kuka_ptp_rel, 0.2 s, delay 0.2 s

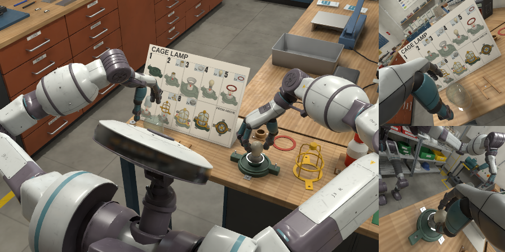R joints 151 34 -117 91 -31 69 99, 708 -56 96, -1 0 -100, -49 87 0, 38, tips 22 29 153, 34 87 155, 8 86 154. L joints 110 74 -53 121 71 -84 44, 677 358 145, 1 0 -100, -100 1 -1, 103, tips 21 4 154, 34 -119 155, 9 -119 154. Torso joints 298. Base. Camera -391 -361 1021, 71 36 -60, 45 -89 -1

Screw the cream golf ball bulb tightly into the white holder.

R: PTP_REL {A1 -2.73, A2 -4.01, A3 3.02, A4 -4.88, A5 -1.76, A6 12.45, A7 -14.15}
R: GRIP(47.9)
R: SET_thumb({thumb_x 0.0, thumb_y -5.9, thumb_z 0.1})
R: SET_index({index_x 0.0, index_y 4.6, index_z 0.0})
R: SET_middle({middle_x 0.4, middle_y 5.5, middle_z 0.0})
L: PTP_REL {A1 0.01, A2 0.05, A3 0.02, A4 0.05, A5 0.03, A6 0.01, A7 0.01}
